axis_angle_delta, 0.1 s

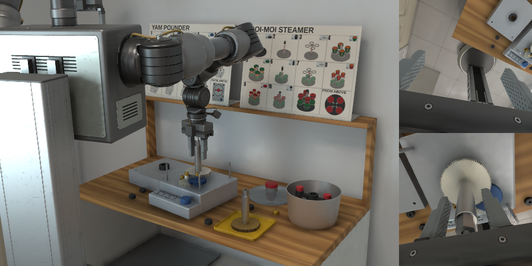R 518 -150 168, 0 0 -100, -34 -94 0, 46. L 559 297 590, 0 0 -100, 0 -100 0, 110. Camera -965 -808 703, 88 39 -27, 39 -92 -3

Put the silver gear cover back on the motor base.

right position: 0.0 0.0 1.5
left position: 0.0 0.0 0.0
